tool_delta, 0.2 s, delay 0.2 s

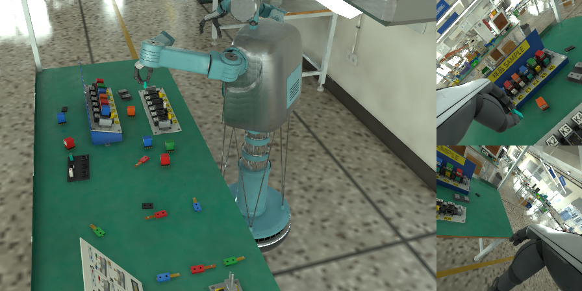R -14 917 2276, 0 100 0, -89 0 46, 96, tips 15 -11 123, 21 104 124, 4 105 125. L -318 983 1845, 0 100 0, 96 0 29, 7, tips 15 -35 124, 20 -57 125, 4 -58 125. Base. Camera 1993, 2 59 81, 100 -3 0

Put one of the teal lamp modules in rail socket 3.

R500500500500500500500t499499500m500501500 L580573555500500500493t501488496i500509497m500503498 B500500500
